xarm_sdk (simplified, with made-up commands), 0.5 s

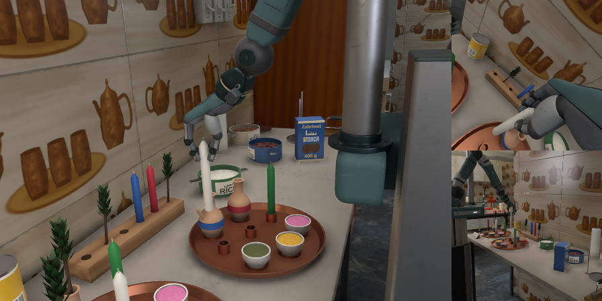R 91 488 253, 0 0 -100, 10 99 0, 12, tips 15 32 124, 24 58 125, 7 59 125. Base. Camera -639 168 529, 89 33 -32, 33 -94 -5
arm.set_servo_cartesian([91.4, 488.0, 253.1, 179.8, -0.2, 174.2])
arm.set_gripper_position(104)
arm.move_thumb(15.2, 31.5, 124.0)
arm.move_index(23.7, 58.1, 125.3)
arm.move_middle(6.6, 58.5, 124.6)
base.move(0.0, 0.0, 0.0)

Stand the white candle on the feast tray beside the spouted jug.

arm.set_servo_cartesian([191.1, 422.6, 232.5, 180.2, 0.3, 160.9])
arm.set_gripper_position(3)
arm.move_thumb(17.4, 49.2, 118.0)
arm.move_index(21.8, 48.6, 122.0)
arm.move_middle(6.0, 49.6, 120.6)
